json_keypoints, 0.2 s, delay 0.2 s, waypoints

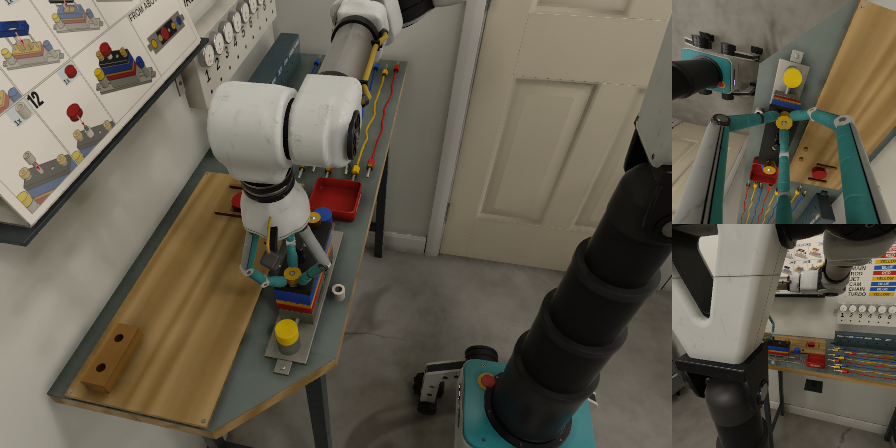R 483 135 111, 0 -14 -99, 96 -27 4, 19, tips 0 -15 198, 14 8 198, -15 9 199. Base. Camera 317 540 663, 16 -68 -72, -98 -21 -3
{"arm": {"points": [483.5, 151.5, 230.2, 464.6, 140.4, 110.6, 502.2, 129.7, 112.1], "thumb": [0.0, -14.9, 198.1], "index": [13.7, 8.2, 197.9], "middle": [-14.6, 8.7, 199.3]}, "base": [0.0, 0.0, 0.000]}

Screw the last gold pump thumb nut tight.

{"arm": {"points": [484.2, 151.1, 229.8, 479.6, 145.6, 109.4, 487.2, 122.9, 112.5], "thumb": [0.0, -1.8, 193.7], "index": [-3.3, 0.8, 192.0], "middle": [4.2, -3.8, 191.0]}, "base": [0.0, -0.1, 0.000]}
